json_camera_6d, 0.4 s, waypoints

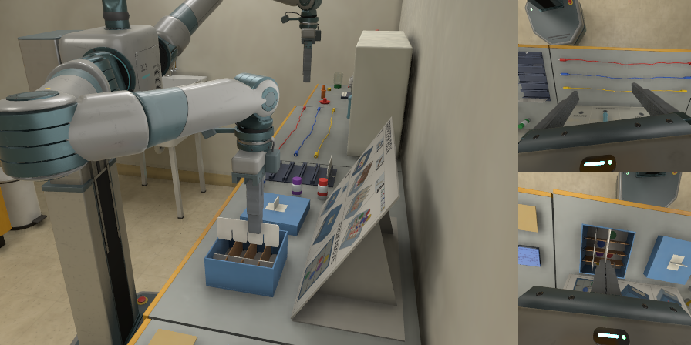R -7 104 826, 1 92 40, 26 -39 88, 0. L 174 -358 1548, 1 92 40, 8 -40 91, 128. Base. Camera 539, -1 -92 -40
{"right": {"position": [-0.007, 0.104, 0.826], "rotation": [-0.965, -0.096, 0.243, 0.261, -0.389, 0.884], "gripper": 0.000}, "left": {"position": [0.174, -0.358, 1.548], "rotation": [-0.997, -0.029, 0.078, 0.083, -0.401, 0.912], "gripper": 0.128}, "base": [0.000, 0.000, 0.000]}

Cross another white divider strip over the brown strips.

{"right": {"position": [-0.006, 0.138, 0.840], "rotation": [-0.965, -0.096, 0.243, 0.261, -0.390, 0.883], "gripper": 0.000}, "left": {"position": [0.174, -0.359, 1.547], "rotation": [-0.997, -0.028, 0.078, 0.083, -0.401, 0.912], "gripper": 0.128}, "base": [0.000, 0.000, 0.000]}
